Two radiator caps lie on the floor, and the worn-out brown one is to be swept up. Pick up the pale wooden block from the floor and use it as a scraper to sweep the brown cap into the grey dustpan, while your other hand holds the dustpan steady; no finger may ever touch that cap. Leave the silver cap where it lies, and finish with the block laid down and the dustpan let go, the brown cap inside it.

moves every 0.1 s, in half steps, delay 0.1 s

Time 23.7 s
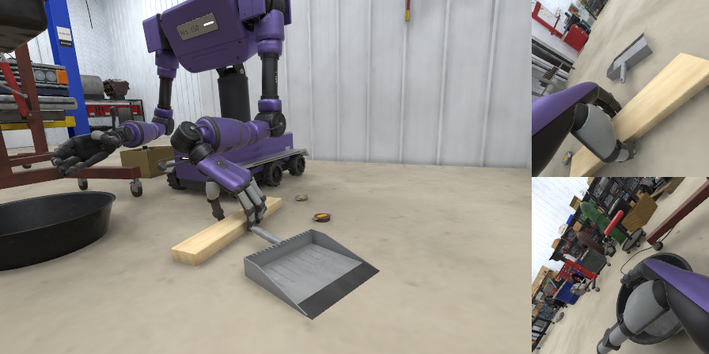C512 R330519519555511417417518447168t526481716i537682718m507683719r478684713l451681680e335501717 L468587484510598518412500547089t527475718i536360720m507360719r478361713l452345691e505508583

Li500505500
Lt500495500i500503500m500502500r500501499
Lt501482498i500510499m500506499r500503499l500499500
Lt502468495i500517498m500509498r500505499
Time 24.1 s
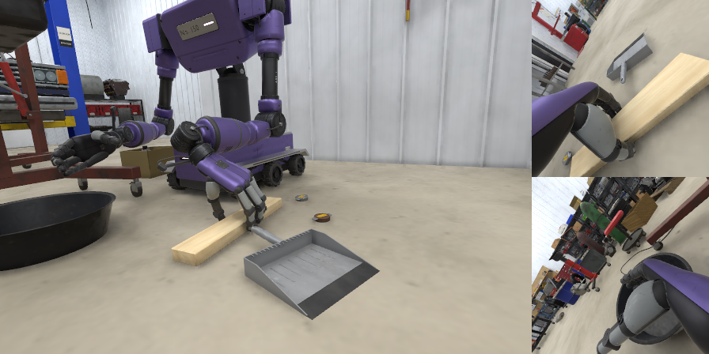C512 R330519519555511417417518447168t526481716i537682718m507683719r478684713l451681680e335501717 L468587484510598518412500547087t527473718i537361720m507360719r478361713l452345691e505508583

Lt502465493i500520497m500510498
Lt502464493i499522497m500512498r500506499l500501500
hold
hold
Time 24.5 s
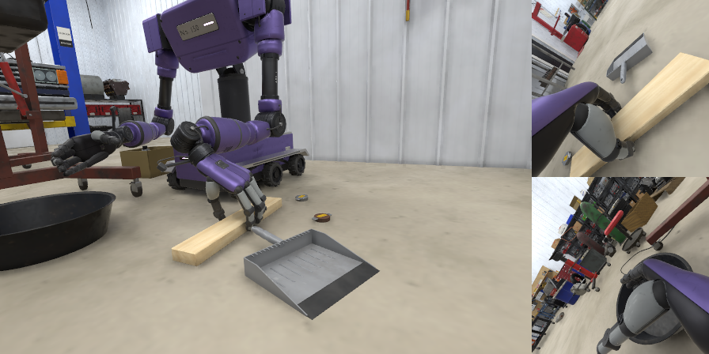C512 R330519519555511417417518447168t526481716i537682718m507683719r478684713l451681680e335501717 L468587484510598518412501548083t527471718i537362719m507361719r478361713l452345691e505508583

L500490500i500522497l500501500
L500482500
L500466500
L501450498
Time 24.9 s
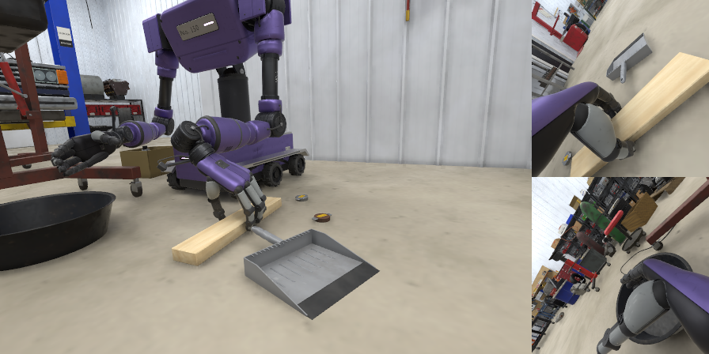C512 R330519519555511417417518447168t526481716i537682718m507683719r478684713l451681680e335501717 L468586484510598518412500548083t529471718i537362720m507362719r478362712l452346691e505508584

L501432498
L501430498501500498500t499464493l500501500
L498444499
L500466500
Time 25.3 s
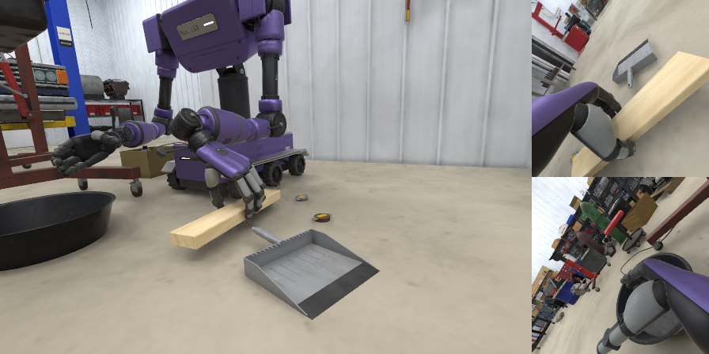C512 R330519519555510417417518447168t526481716i537682718m507683719r478684713l451681680e335501717 L468575484510598517412500547083t528471718i537362720m507362719r478362712l452347691e505508584

L500482500
Le498498484
hold
hold
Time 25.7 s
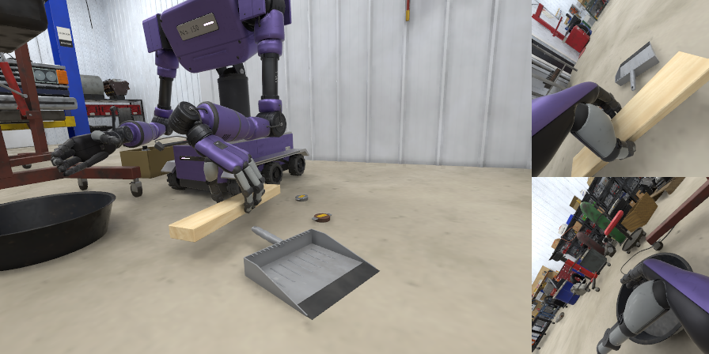C512 R330519519555510417417518447168t526481716i537682718m507683719r478684713l451681680e335501717 L468571484510598518412500547083t528471718i537362720m507362719r478362712l452347691e505507583

L506490501500506500500
L515488500500512500500
L532486501502520501500t498463493r501505500l500501500
L546484501502528501500
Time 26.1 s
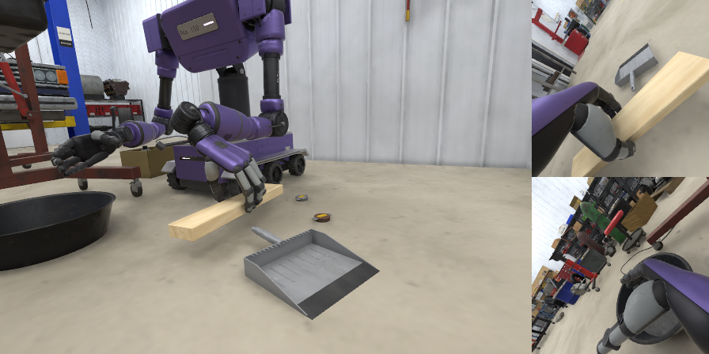C512 R330519519555510417417518447168t526481716i537682718m507683719r478684713l451681680e335501717 L470571484512598517415501553083t528471718i537362720m507362719r478363712l452348691e512507584

L553482499500532500500
L554482502500534500500
L556482503500534500500e602486512
L558482502500534500500e604480511
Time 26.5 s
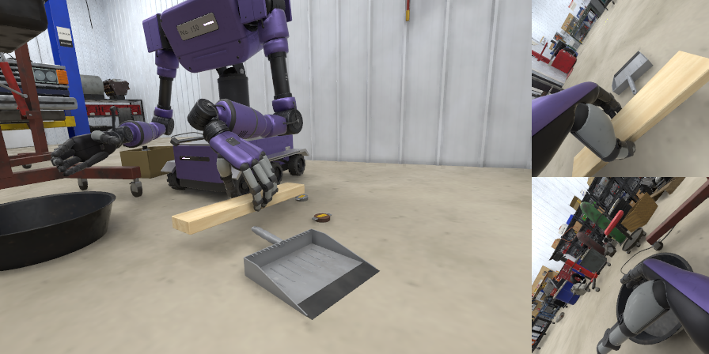C512 R330519519555510417417518447168t526481716i537682718m507683719r478684713l451681680e335501717 L480569484515598515429500570083t528471718i537363720m507362720r478362713l452349691e527506587

L563482501500534500500e606474512
L569484502500534500500e613466513
L584484502500530500500e622456517
L598486502498528499500e627444519
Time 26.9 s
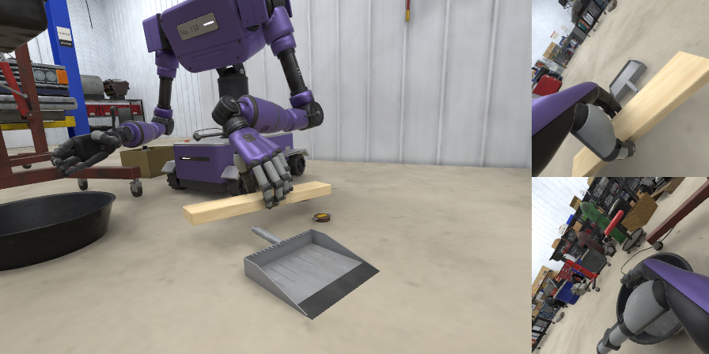C512 R330519519555510417417518447168t526481716i537682718m507683719r478684713l451681680e335501717 L496567484519598510454500589083t527471718i537363720m507362720r479362713l452349691e560497592

L607488501498524499500e622436521
L609490500498518499500e610434522
L609490500498514499500e600430520
L611490501498512499500e592426519
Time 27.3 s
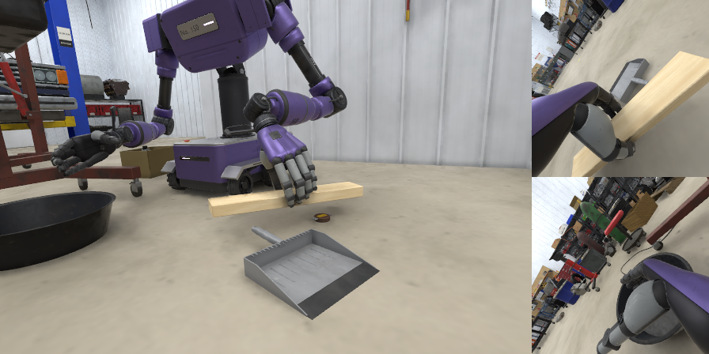C512 R330519519555510417417518447168t526481716i537682718m507683719r478684713l451681680e335501717 L515566484519598507470499595083t527471718i537363720m507362720r479362713l452349691e581485597

L611492501497512497500e583426519
L611492501497512497500e575424518
L608492502497510497500e566424518
L609490500495508496500e558426517
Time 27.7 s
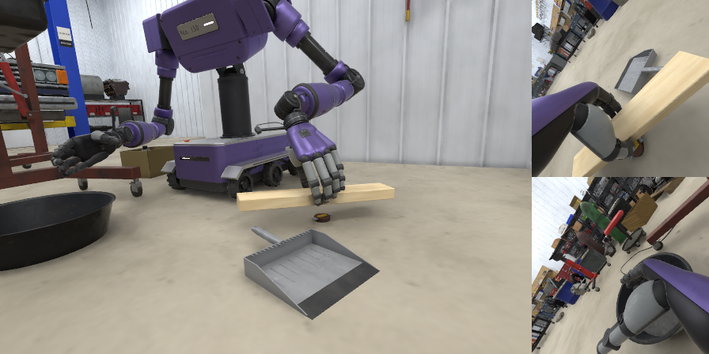C512 R330519519555511417417518447168t526481716i537682718m507683719r478684713l451681680e335501717 L539566484519598505482498598083t527471718i537363720m507362720r479362713l452349691e603466602

L611490501495508496500e550428516
L613492502498508495500e544430513
L609490500498508495500e539434511
L609492500495508496500e534436508
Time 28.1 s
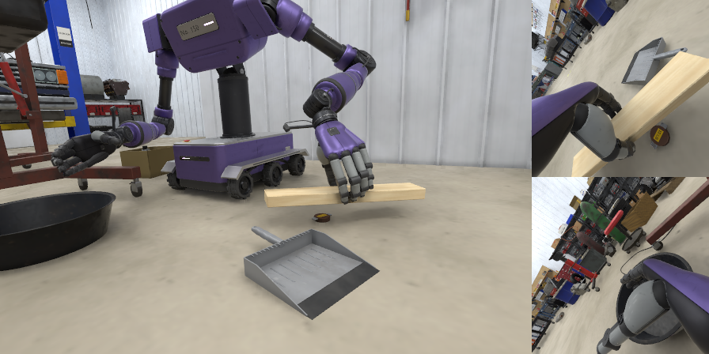C512 R330519519555510417417518447168t526481716i537682718m507683719r478684713l451681680e335501717 L562566484519598503490499600083t527471718i537363720m507362720r479362713l452349691e617446606

L610494503495508496500t498463492m501511497l500501500e528440506
L610492503498506495500e524444504
L610490503498506495500e521448498
L610492503498506495500e520448494
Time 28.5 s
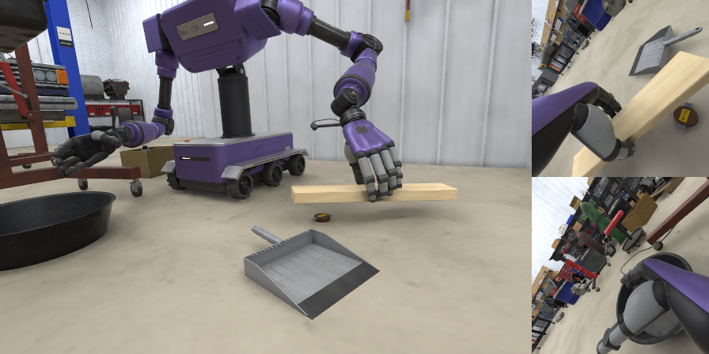C512 R330519519555510417417518447168t526481716i537682718m507683719r478684713l451681680e335501717 L585566484519598501498499600083t527471718i537363720m508362720r479362713l452349691e625429608

L610496503497506497500e516456494
L609498500497506497500e514460489
L608502502498504495500e513466481
L607506501498504495500e509478480
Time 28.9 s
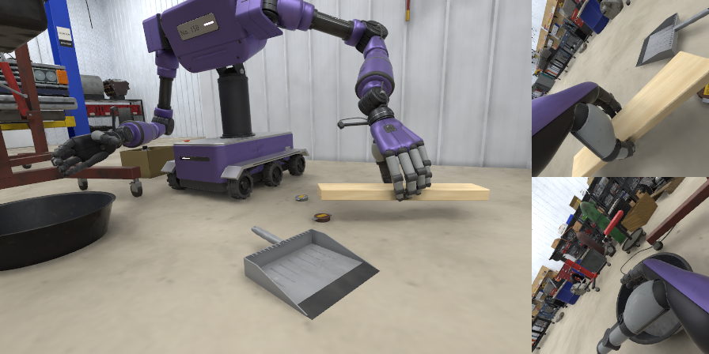C512 R330519519555510417417518447168t526481716i537682718m507683719r478684713l451681680e335501717 L612567484519598499506500600083t526471718i537363720m508362719r479362713l452350691e630413606

L601514503498504495500e506486476
L593518502498504495500e502506477
L568524499498502495500e497520481
L545530502e495526487
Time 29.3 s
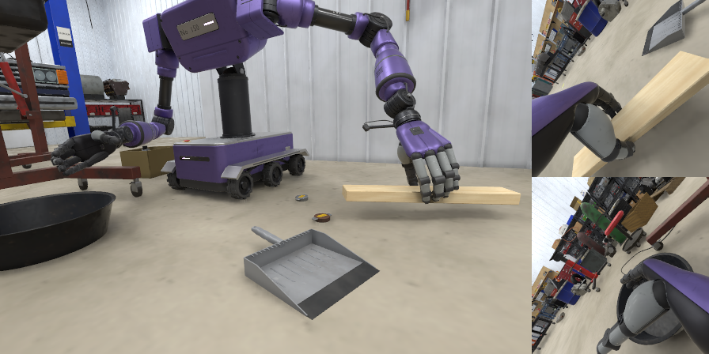C512 R330518519555510417417517447168t526481716i537682718m507683719r478684713l451681680e335501717 L631571484518598498511500599083t526471718i537363720m508362719r479362713l452350691e632411602

L522528499498500495500e492536494
L514528502e491536496
L508528501
L504528502t500463493i499521497l500501500
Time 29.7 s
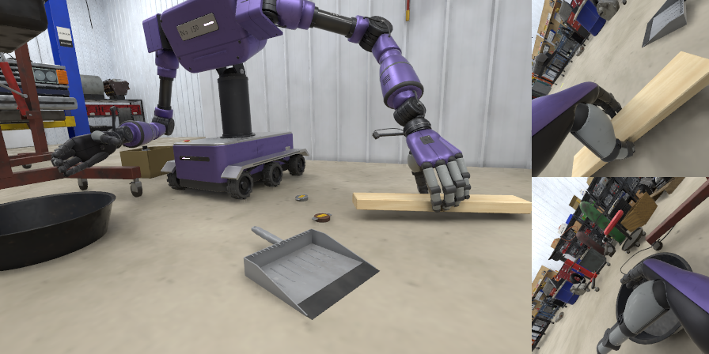C512 R330519519555511417417518447168t526481716i537682718m507683719r478684713l451681680e335501717 L638579484519598497513500599083t526471718i537363720m508362719r479362713l452350691e631416599

L502526501
L500526500t500472495i499516498m500508498r500504500
L498512499t500490499i500505500m500503500r500501500l500499500
Lt500501500i500499500m500499500r500499500l500498500
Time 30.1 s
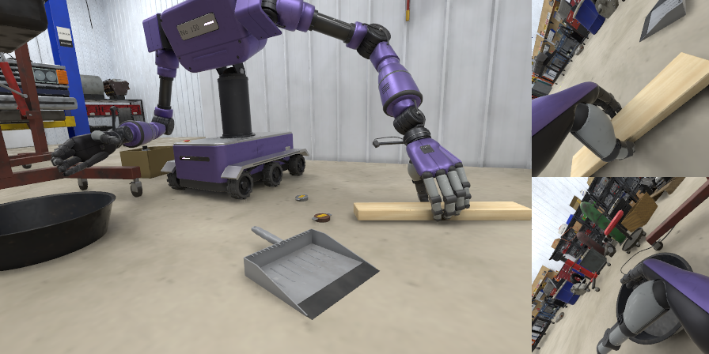C512 R330519519555511417417518447168t526481716i537682718m507683719r478684713l451681680e335501717 L639587484520598497512500599083t526472718i537363719m507362719r479362713l452351691e628425599

Lt500502500i500498500m500498500r500498500l500497500
Lt500502500i500497500m500496500r500496500l500496500
Lt500503500i500496500m500496500r500495500l500496500
Lt500513500i500489500m500489500r500489500l500491497
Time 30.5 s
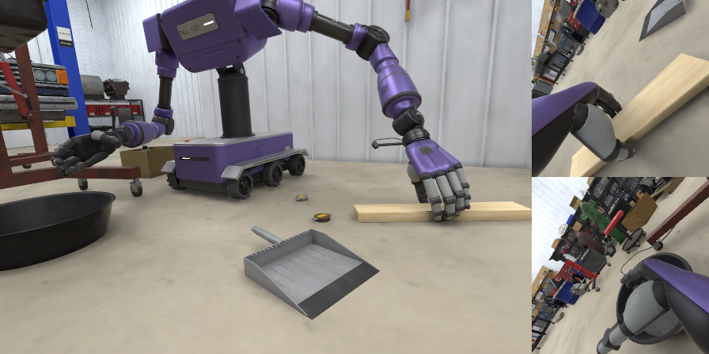C512 R330519519555511417417518447168t526481716i537682718m507683719r478684713l451681680e335501717 L639587484521598497512500599090t526475718i537360720m507358720r479358713l452345691e628425599

Lt500513500l500491497
Lt500509500m500494500l500495498
Ll500501501
Ll500505502
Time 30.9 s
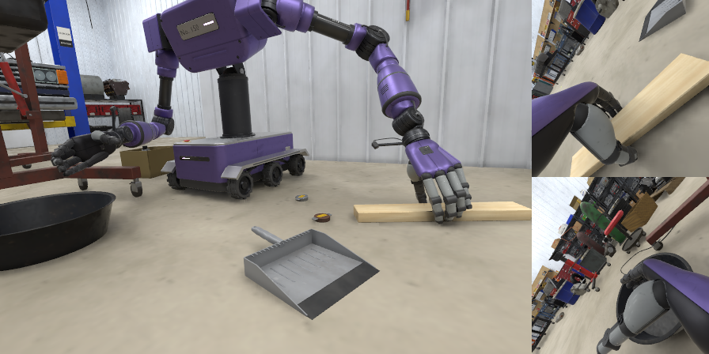C512 R330519519555511417417518447168t526481716i537682718m507683719r478684713l451681680e335501717 L639587484521598497512501599112t526487718i537350720m507349720r478349713l452337688e628425599

Ll500505502
Lt500499500l500504501
hold
Ll500502500
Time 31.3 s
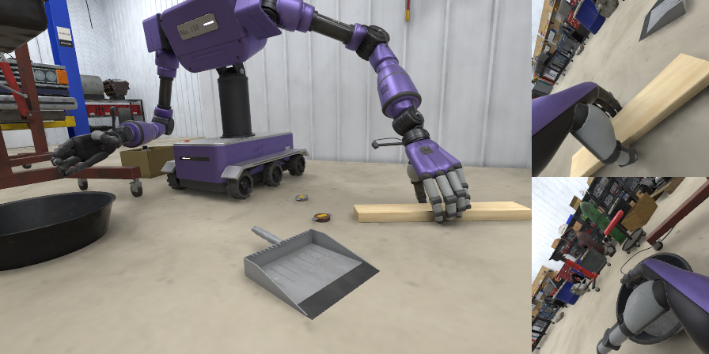C512 R330519519555511417417518447168t526481716i537682718m507683719r478684713l451681680e335501717 L639587484521598497512500599113t526488718i537350720m507349720r478349713l452343691e628425599

L500496500
L500484500
L500466500
L497436501
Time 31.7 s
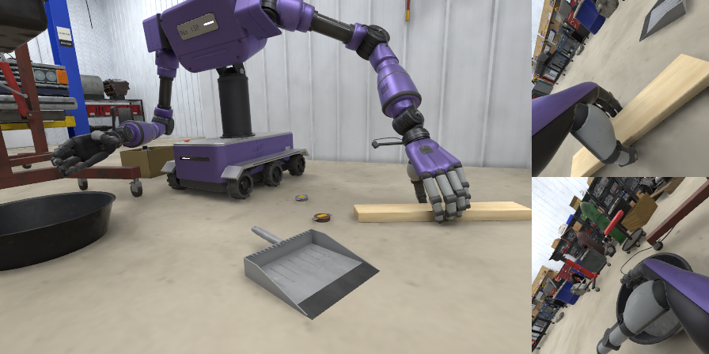C512 R330519519555511417417518447168t526481716i537682718m507683719r478684713l451681680e335501717 L639586484521598497512500599112t526487718i537350720m507349720r478349713l452345691e628424599

L489412500t500497500i500503500m500504500r500504500l500505500
L468406493501504498500t500489500i500511500m500512500r500512500l500513500
L445418487501508498500m500512500l499512500
L419444480503514497500t500490500i500511500m500512500r500512500l499512500e514446463
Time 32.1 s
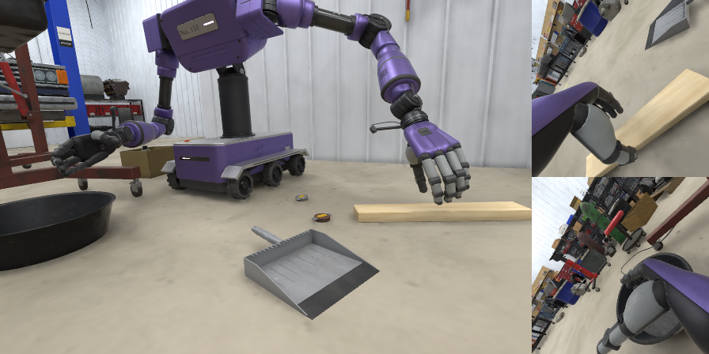C512 R330519519555510417417518447168t526481716i537682718m507683719r478684713l451681680e335501717 L634566483522597496513501599097t526480718i537357720m507357720r478357713l452355691e632407604

L400468473504516495500t500491500i500512500m500513500r500512500l500512500e511470446
L391482469503518493500t500491500i500513500m500513500r500512500l500512500e508486438
L390484471503518493500t500490500i500512500m500506500r500506500l500505500e505496434
L390484471502518495500t500490500m500505500r500506500l500503500e504498432
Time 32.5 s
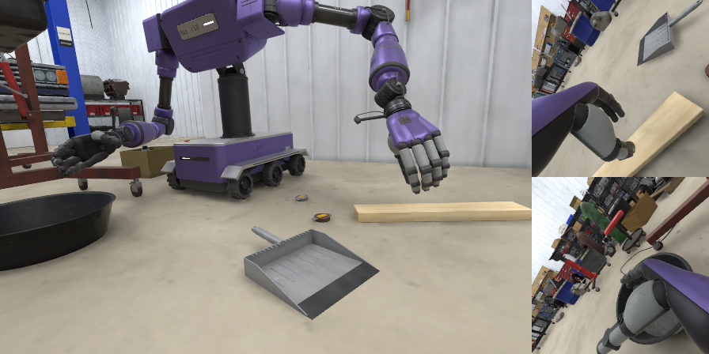C512 R330519519555510417417518447168t526481716i537682718m507683719r478684713l451681680e335501717 L616560479526596495522499598073t526470718i537370720m507372720r478370713l452369691e633404598

L390486471502518496500t500498499i500503499m500503499l500502500e503498425
L390488471502518496500t501488497i500508498m500507498
L391492474502518496500t500498500i500501500m500501500
L390492471502518496500t501490499i500504500m500501500
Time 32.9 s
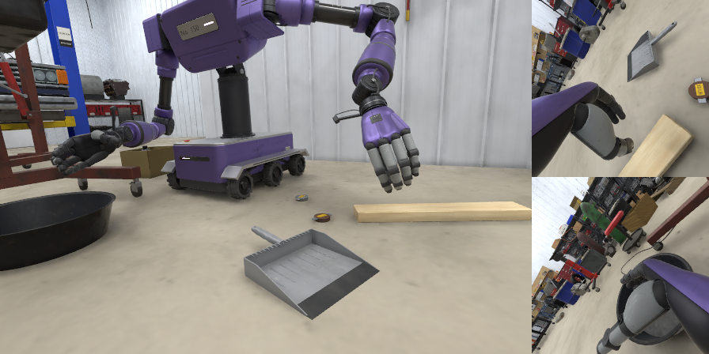C512 R330519519555511417417518447168t526481716i537682718m507683719r478684713l451681680e335501717 L593557472532595493534496594057t526461717i537379719m507378719r479376713l452372691e633406587

L392492472502520496500t499502501i500496501m500498501e490504395
L392496472503520497500
L392498472503518497500
L394500473502516496500
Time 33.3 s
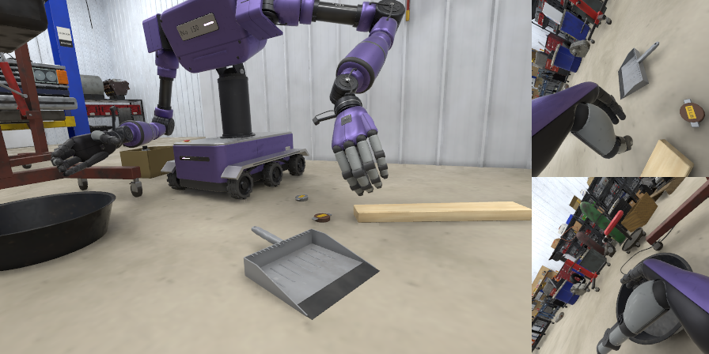C512 R330519519555511417417518447168t526481716i537682718m507683719r478684713l451681680e336501717 L566556465536593489547492588054t526458717i537378719m507377719r479376713l452372691e630410563

L401500476501516498500i500499500e467508387
L419498480502516501500
L439498484501512503500
L448502488501510503500e473496431
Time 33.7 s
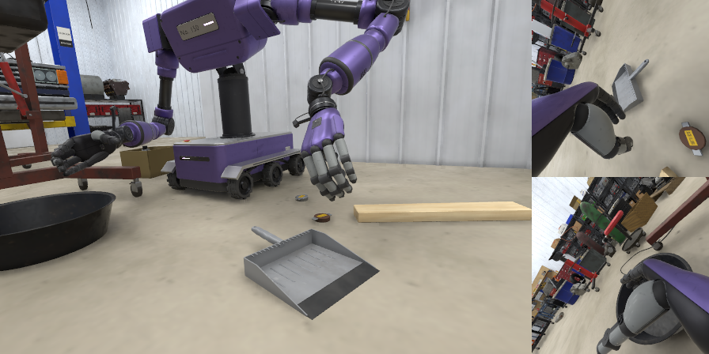C512 R330519519555511417417518447168t526481716i537682718m507683719r478684713l451681680e336501717 L547556460540590486555488583055t526459717i537377720m507377719r479376713l452372691e624412543

L452502490501510503500e472492431
L455500489501510503500e476504450
L457502490501508503500e483530479
L455502489501508503500e486554502
